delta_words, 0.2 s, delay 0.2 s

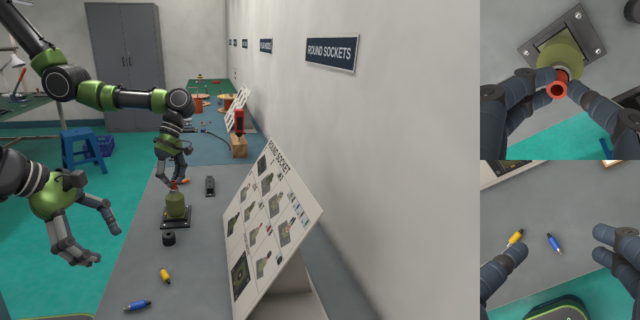R -252 339 451, 56 82 -5, -19 7 -98, 58, tips 0 -38 145, 12 37 147, -12 37 147. L -207 399 829, 1 100 4, -55 4 -84, 9, tips 0 13 145, 12 -11 147, -12 -13 146. Base. Camera 531, 0 37 93, 100 0 0

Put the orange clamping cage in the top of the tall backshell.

R right 0 tipaway 0 open 1t500500500i500500500m500500500 L down 10 tipaway 0 close 9t500495498i500505498m500504499 B500500500
